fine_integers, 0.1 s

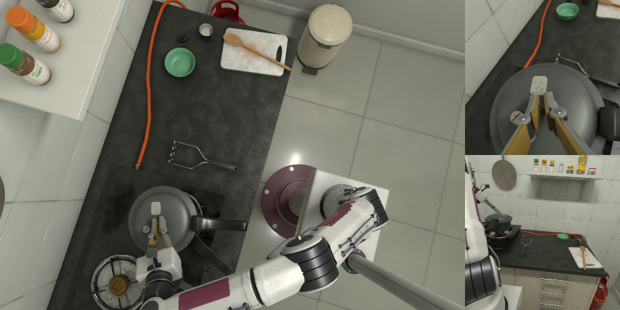R 594 204 1122, 37 -57 -74, -82 -57 3, 8. Camera 414 62 2031, 4 -12 -99, -96 -28 0
59373,20418,112245,23409,-12084,8906,778

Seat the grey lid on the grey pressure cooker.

59371,20417,111643,23403,-12033,8806,18
